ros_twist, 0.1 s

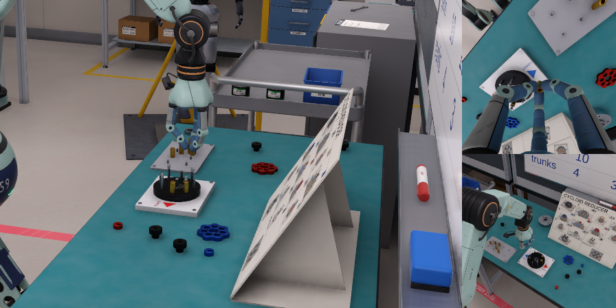R 450 122 97, 0 2 -100, 90 44 1, 7, tips 0 -10 146, 11 6 146, -10 6 146. Base. Camera 957 -1376 656, -25 90 -34, 96 28 5

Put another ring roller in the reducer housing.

twist: {linear: {x: 0.096, y: -0.193, z: -0.013}, angular: {x: -0.02, y: 0.00, z: -0.48}}
gripper: {position: 0.000}
thumb: {thumb_x: 0.000, thumb_y: 0.000, thumb_z: 0.000}
index: {index_x: 0.000, index_y: 0.000, index_z: 0.000}
middle: {middle_x: 0.000, middle_y: 0.000, middle_z: 0.000}
cmd_vel: {linear: {x: 0.000, y: 0.000}, angular: {z: 0.00}}
